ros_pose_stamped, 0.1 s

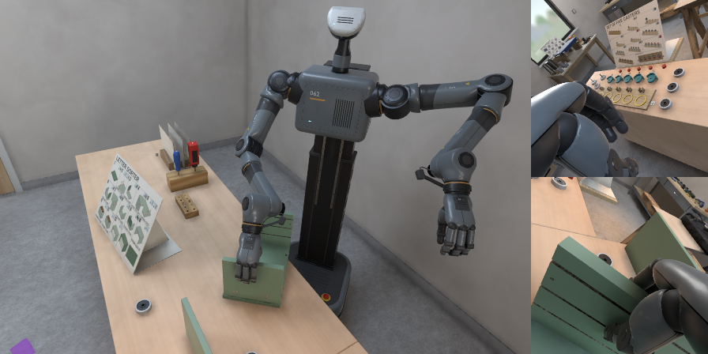R 675 -74 121, 1 2 -100, 98 18 2, 9, tips 19 35 123, 25 61 124, 6 62 124, -14 63 120. L 546 422 332, 12 3 -99, -96 -25 -12, 31, tips 17 -23 124, 26 -71 124, 6 -70 124, -15 -70 121. Base. Camera 1332 210 933, -79 -30 -53, -38 93 3
right_pose: {position: {x: 0.6753, y: -0.0735, z: 0.1213}, orientation: {x: -0.640, y: -0.768, z: -0.012, w: 0.001}}
right_gripper: {position: 0.0094}
right_thumb: {thumb_x: 0.0193, thumb_y: 0.0353, thumb_z: 0.1228}
right_index: {index_x: 0.0247, index_y: 0.0606, index_z: 0.1242}
right_middle: {middle_x: 0.0056, middle_y: 0.0617, middle_z: 0.1243}
right_ring: {ring_x: -0.0140, ring_y: 0.0631, ring_z: 0.1196}
left_pose: {position: {x: 0.5462, y: 0.4225, z: 0.3324}, orientation: {x: -0.791, y: 0.609, z: -0.039, w: 0.047}}
left_gripper: {position: 0.0305}
left_thumb: {thumb_x: 0.0172, thumb_y: -0.0234, thumb_z: 0.1239}
left_index: {index_x: 0.0257, index_y: -0.0705, index_z: 0.1243}
left_middle: {middle_x: 0.0056, middle_y: -0.0704, middle_z: 0.1244}
left_ring: {ring_x: -0.0147, ring_y: -0.0703, ring_z: 0.1211}
base: {forward: 0.0000, left: 0.0000, turn_left: 0.000}

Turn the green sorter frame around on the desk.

right_pose: {position: {x: 0.6801, y: -0.0951, z: 0.1162}, orientation: {x: -0.702, y: -0.712, z: -0.006, w: -0.001}}
right_gripper: {position: 0.0000}
right_thumb: {thumb_x: 0.0293, thumb_y: 0.0793, thumb_z: 0.0948}
right_index: {index_x: 0.0228, index_y: 0.0359, index_z: 0.1123}
right_middle: {middle_x: 0.0056, middle_y: 0.0474, middle_z: 0.1177}
right_ring: {ring_x: -0.0146, ring_y: 0.0592, ring_z: 0.1180}
left_pose: {position: {x: 0.5471, y: 0.4223, z: 0.3325}, orientation: {x: -0.791, y: 0.609, z: -0.039, w: 0.047}}
base: {forward: 0.0000, left: 0.0000, turn_left: -0.001}
